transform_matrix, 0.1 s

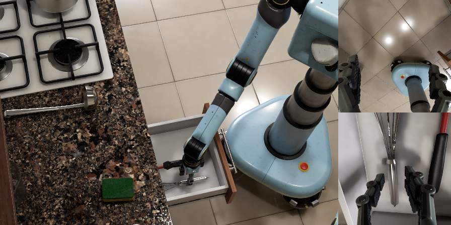R 497 -263 43, 13 3 -99, -70 -71 -11, 36. L 615 241 400, 0 0 -100, 0 -100 0, 104. Camera 1255 -41 2103, -42 -18 -89, -51 86 6
right matrix: 0.704 -0.698 0.130 0.497 -0.706 -0.708 0.025 -0.263 0.074 -0.110 -0.991 0.043; gripper: 0.036
left matrix: 1.000 0.000 -0.002 0.615 0.000 -1.000 -0.001 0.241 -0.002 0.001 -1.000 0.400; gripper: 0.104

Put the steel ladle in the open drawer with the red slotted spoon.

right matrix: 0.698 -0.701 0.147 0.490 -0.711 -0.703 0.020 -0.280 0.089 -0.118 -0.989 0.080
left matrix: 1.000 0.000 0.000 0.615 0.000 -1.000 0.000 0.241 0.000 0.000 -1.000 0.400
